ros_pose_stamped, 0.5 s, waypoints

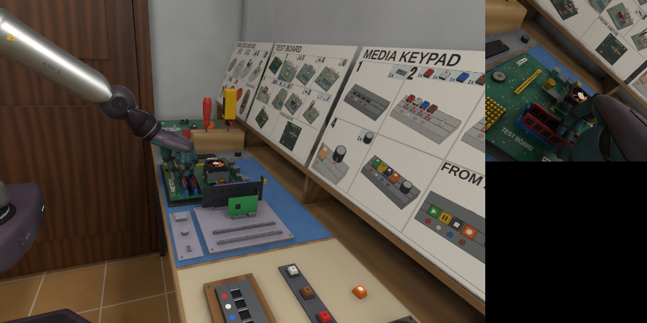R 505 21 47, 13 0 -99, 99 3 13, 6, tips 15 35 124, 24 58 125, 8 56 125, -10 43 56, -22 42 51. Base. Camera 404 -673 372, 34 86 -38, 94 -34 6
pose: {position: {x: 0.5054, y: 0.0210, z: 0.0467}, orientation: {x: 0.694, y: 0.717, z: 0.044, w: 0.047}}
gripper: {position: 0.0064}
thumb: {thumb_x: 0.0150, thumb_y: 0.0353, thumb_z: 0.1245}
index: {index_x: 0.0236, index_y: 0.0579, index_z: 0.1254}
middle: {middle_x: 0.0077, middle_y: 0.0556, middle_z: 0.1250}
ring: {ring_x: -0.0103, ring_y: 0.0431, ring_z: 0.0561}
little: {little_x: -0.0219, little_y: 0.0418, little_z: 0.0513}
base: {forward: 0.0000, left: 0.0000, turn_left: 0.000}

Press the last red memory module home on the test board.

pose: {position: {x: 0.5015, y: 0.0219, z: 0.0612}, orientation: {x: 0.701, y: 0.712, z: 0.030, w: 0.029}}
gripper: {position: 0.0073}
thumb: {thumb_x: 0.0150, thumb_y: 0.0362, thumb_z: 0.1244}
index: {index_x: 0.0237, index_y: 0.0580, index_z: 0.1255}
middle: {middle_x: 0.0078, middle_y: 0.0584, middle_z: 0.1250}
ring: {ring_x: -0.0103, ring_y: 0.0433, ring_z: 0.0575}
little: {little_x: -0.0212, little_y: 0.0409, little_z: 0.0521}
